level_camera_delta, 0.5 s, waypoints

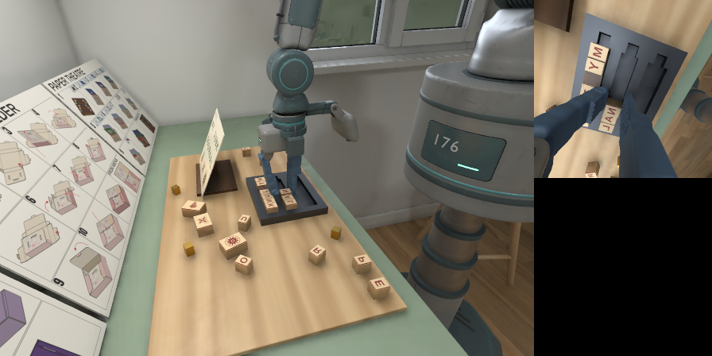R 36 340 530, 0 100 0, 96 0 27, 25. Base. Camera 381, -2 51 86, 100 4 0

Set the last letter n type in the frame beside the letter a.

R502500501500500500503 B500500500
